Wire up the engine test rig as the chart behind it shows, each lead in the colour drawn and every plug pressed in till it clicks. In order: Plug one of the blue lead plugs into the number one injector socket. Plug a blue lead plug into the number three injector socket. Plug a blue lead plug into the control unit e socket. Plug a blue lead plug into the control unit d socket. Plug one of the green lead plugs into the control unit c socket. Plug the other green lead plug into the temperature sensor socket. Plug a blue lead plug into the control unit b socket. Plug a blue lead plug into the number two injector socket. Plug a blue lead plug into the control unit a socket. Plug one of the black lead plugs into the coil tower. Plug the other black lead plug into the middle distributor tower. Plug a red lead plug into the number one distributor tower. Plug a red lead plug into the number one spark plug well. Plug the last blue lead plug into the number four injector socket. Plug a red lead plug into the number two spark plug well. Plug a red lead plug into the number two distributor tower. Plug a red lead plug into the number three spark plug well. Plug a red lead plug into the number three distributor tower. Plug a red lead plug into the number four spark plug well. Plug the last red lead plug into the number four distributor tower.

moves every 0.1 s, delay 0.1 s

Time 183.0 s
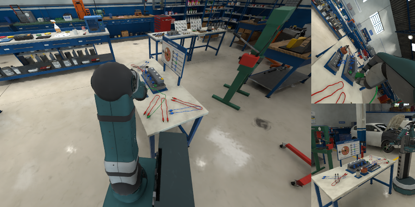C545 R482631423520586548480456588005t515533624i515561625m507545562e478536310 E415545

hold
hold
hold
hold
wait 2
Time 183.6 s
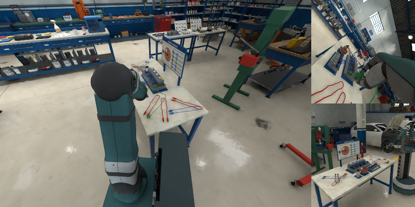C545 R482631423520586548480456588005t515533624i515561625m507545562e478536310 E415545

hold
hold
hold
hold
R500502500500499499500
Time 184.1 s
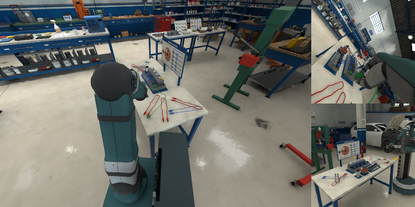C545 R482631423520586548480456588005t515533624i515561625m507545562e478536310 E415545

R502515500498496492500
R503529500496492484500
R504536501495489480500
R503537501495489479500
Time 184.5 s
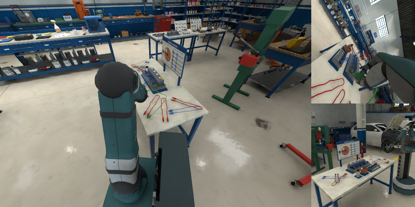C545 R483638423529584546468463587005t515533624i515561625m507545562e478537314 E415545

R504537500495488479500
R503535500495489481500
R502522500496493488500
hold
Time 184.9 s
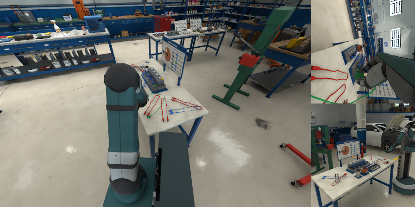C545 R485653423545577546446482582005t515533624i515561625m507545562e478544326 E415545

R500500499
hold
hold
hold
